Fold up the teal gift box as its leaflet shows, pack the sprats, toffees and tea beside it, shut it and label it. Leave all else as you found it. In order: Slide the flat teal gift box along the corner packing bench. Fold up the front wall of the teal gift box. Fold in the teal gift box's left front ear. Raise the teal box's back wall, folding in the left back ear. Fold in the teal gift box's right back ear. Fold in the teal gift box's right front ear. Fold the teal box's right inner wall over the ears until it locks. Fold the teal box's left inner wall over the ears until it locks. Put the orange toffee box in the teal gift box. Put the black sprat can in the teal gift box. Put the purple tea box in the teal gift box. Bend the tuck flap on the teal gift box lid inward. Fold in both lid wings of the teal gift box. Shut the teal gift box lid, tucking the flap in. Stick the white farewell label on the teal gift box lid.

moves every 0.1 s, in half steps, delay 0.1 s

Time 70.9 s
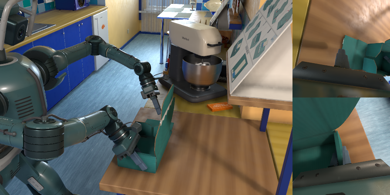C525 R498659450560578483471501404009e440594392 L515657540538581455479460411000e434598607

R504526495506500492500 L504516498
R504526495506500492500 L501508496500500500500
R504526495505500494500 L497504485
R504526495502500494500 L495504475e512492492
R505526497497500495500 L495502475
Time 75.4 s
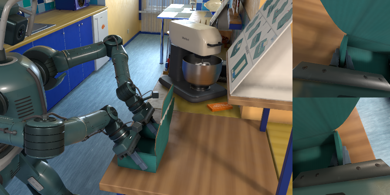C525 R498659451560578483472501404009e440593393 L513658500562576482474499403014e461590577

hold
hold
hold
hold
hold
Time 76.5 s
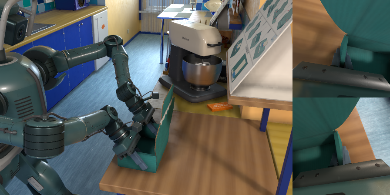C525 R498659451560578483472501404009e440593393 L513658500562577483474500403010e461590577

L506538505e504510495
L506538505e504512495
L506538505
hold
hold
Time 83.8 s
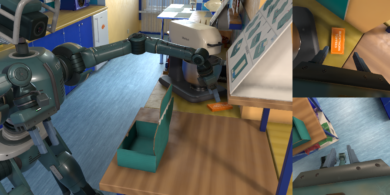C525 R431621421533593483454500411036e362583377 L580647566540591509517502401078e488590589

hold
hold
L500498500500500500500
hold
L504506501500498500500
L511516506499494502500
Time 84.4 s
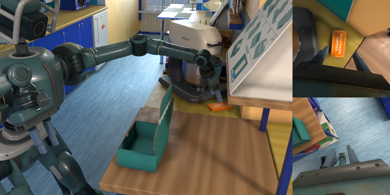C525 R431621421533593483454500411036e362583377 L581648567540591509519501402078e489591587

L518528512497488503500
L524538518496484505500
L523542516497486503500
L515540510499490502500
L506534505
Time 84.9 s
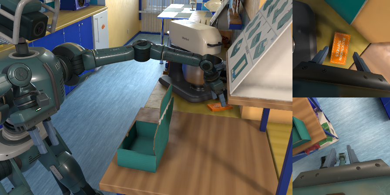C525 R431621421533593483454500411036e362583377 L586656570536593511529500404078e493596579

L503524503500498500500
L502512501
hold
hold
L500500500500500500474
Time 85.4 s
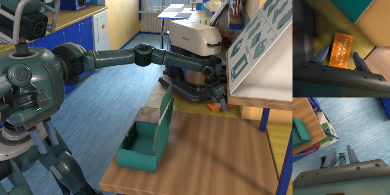C525 R431621421533593483454500411036e362583377 L587662571535593512531500405078e494600576

hold
hold
hold
hold
hold
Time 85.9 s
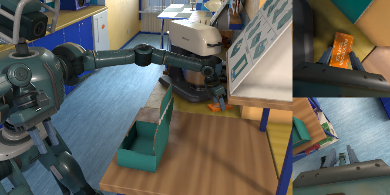C525 R431621421533593483454500411036e362583377 L587662571535593512531500405056e494600576

hold
L500494500500500500495
L498486499
L493468496501504498500
L485452490501510498500e489462529
L468438479503520497500
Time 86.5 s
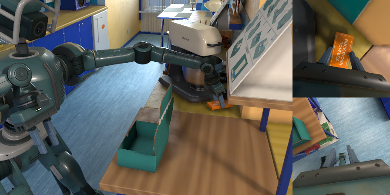C525 R431621421533593483454500411036e362583377 L586657570536592511529500404055e493598578

L451434465504526495500
L435446456503526497500
L426460449503522500500
L418472445502520501500
L414476444499518502500
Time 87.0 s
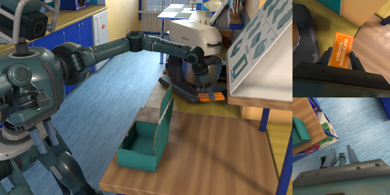C525 R431621421533593483454500411036e362583377 L571643559541591506508502400055e485588593

L411480447499516502500e473494535
L409482450500514503500e476494529
L406486456500510503500e477500528
L404488462497506503500e478504526
L402490465497504503500
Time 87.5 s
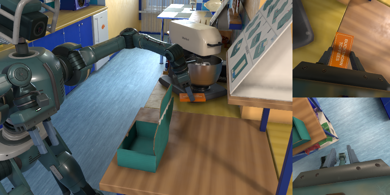C525 R431621421533593483453500411036e362583377 L547638546541591500496502400055e478588603

L402490465499504504500
L405490461499506504500
L408492455499508504500
L414494444499512504500
L420496434500516503500e517472473
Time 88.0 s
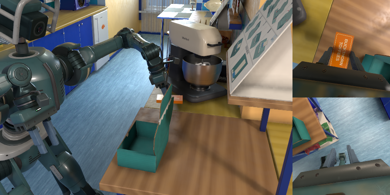C525 R431621421533593483454500411036e362583377 L521635535539592496490500401055e474588607

L425498428500518503500e523464462
L429498429500518503500e526466456
L443498443500514503500e523474459
L459500458500510503500e517482470
L478500479499506502500e507490485
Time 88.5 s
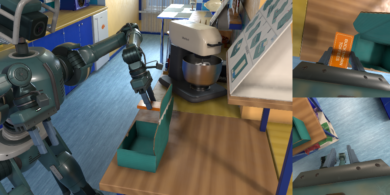C525 R431621421533593483454500411036e362583377 L504634517536593491475501403055e480581598

hold
hold
hold
L498504477
L495508452
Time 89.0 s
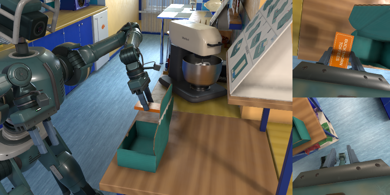C525 R431621421533593483454500411036e362583377 L502634515536593490474500404055e481579596

L490514424
L488520407500502500500
L491524404e530478395
L498528415
L503540440
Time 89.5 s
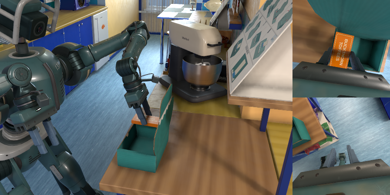C525 R431621421533593483453500411036e362583377 L500639493535593490473500404055e489574574

L505552465
L504560485
L501562496
L500558500
L500550500500500500510e507518488
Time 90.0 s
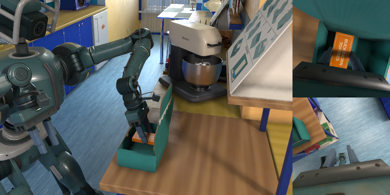C525 R431621421533593483454500411036e362583377 L501654486536593490473500404055e494579562

L500534500500500500509
L500520500
L499510502
L500502500
L499490502
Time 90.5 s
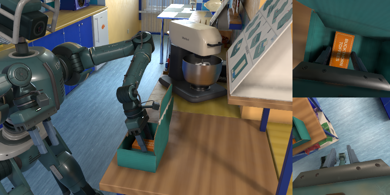C525 R431621421533593483454500411036e362583377 L501661486536593490473500404064e495583560

L499474502
L496452502
L493432502
L491424505501502498500e485460518
L487422513e483460527
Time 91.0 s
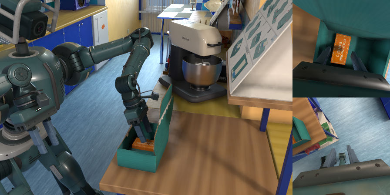C525 R431621421533593483454500411036e362583377 L500649487536593490473500404064e493579563

L482424532500506497500e479468547
L472430552498512496500e474476569
L466432566498514496500e468484585
L464434572498516496500e463494592
L463434573498516496500e458502592
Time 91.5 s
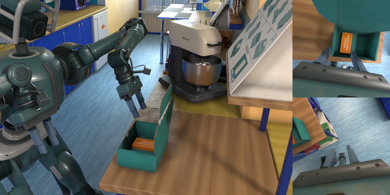C525 R431621421533593483454500411036e362583377 L493630499538591485464500407064e487571577

L464436572498514496500
L470448558500512497500
L478464542501510498500
L491482521
hold
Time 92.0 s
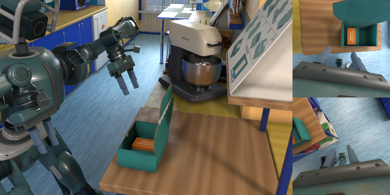C525 R431621421533593483454500411036e362583377 L485616514539590480453500412064e477573598

L500500500500500500500
hold
hold
B499502500
B498505500
B497508500
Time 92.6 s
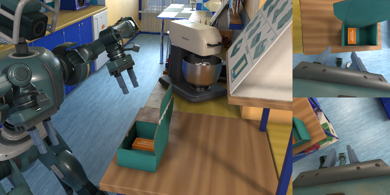C525 R431621421533593483454500411036e362583377 L485616514539590480453500412064e476574599

B496512500
B495516500
B494519501
B493522501
B492525500
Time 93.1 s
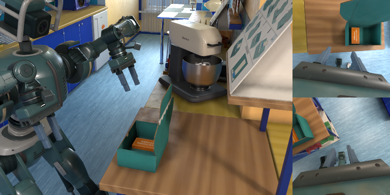C525 R432621429533593483454500411036e364583384 L486616522539590480453500412064e477574606

B491528500
B490530501
B490533501
B489535500
B488536500
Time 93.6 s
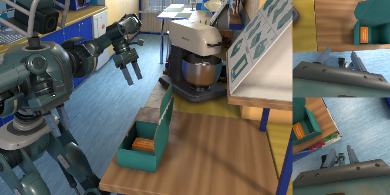C525 R435621445533593483454500411036e367583400 L488616538539590480453500412064e480574623

B488537501
B488538501
B487539501
B487539500
B487539500
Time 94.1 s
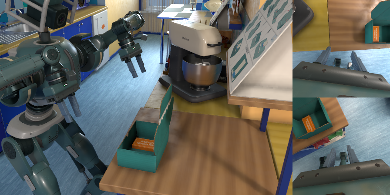C525 R439621466533593483454500411036e370583421 L492616559539590480454500411064e483574644

B488539501
B488538501
B488537501
B488535500
B489534500
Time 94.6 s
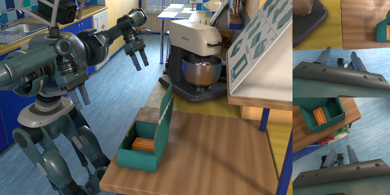C525 R442621488533593483454500411036e374583443 L496616581539590480454500411064e486574666

B490532501
B490530501
B491527500
B492524500
B493521501
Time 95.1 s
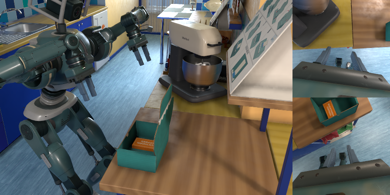C525 R445621505533593483454500411036e377583460 L498616599539590480454500411064e489574683

B494519501
B495515500
B496512500
B498508500
B499504500
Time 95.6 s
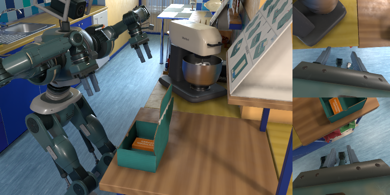C525 R447621515533593483454500411036e379583470 L500616609539590480454500411064e490574693

B500502500
B499503500
B499506500
B498510501
B497514501
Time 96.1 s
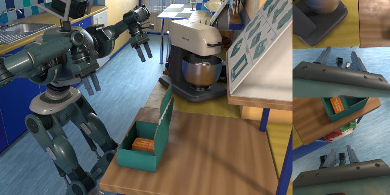C525 R447621517533593483454500411036e380583472 L500616611539590480454500411064e491574695

B497517502
B497520502
B496523502
B495526502
B494529502
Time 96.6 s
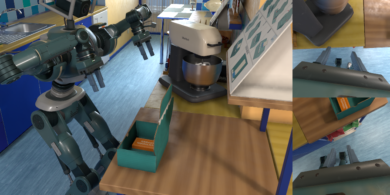C525 R451621527533593483455500411036e383583481 L503616621539590480455500411064e493574705

B494531502
B494532503
B494534503
B494536503
B493538503
